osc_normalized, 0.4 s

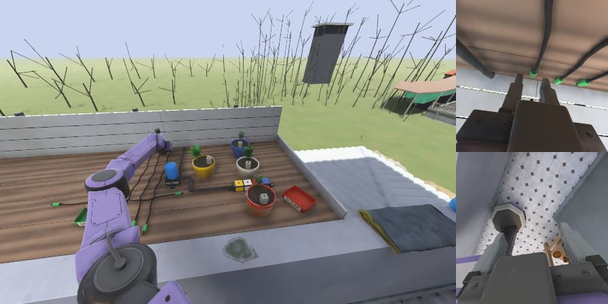R 407 -422 374, 0 0 -100, 0 -100 0, 94. L 467 869 38, 47 53 -71, -75 66 0, 32. Base. Head 41 33. Camera 118 60 548, 63 56 -54, 66 -75 0

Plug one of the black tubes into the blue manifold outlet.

[0.000, 0.000, 0.000, 0.000, 0.000, 0.000, -1.00, 0.022, 0.027, -0.080, 0.000, 0.000, 0.000, 0.32, 0.000, 0.000, 0.000, 0.000, 0.000]
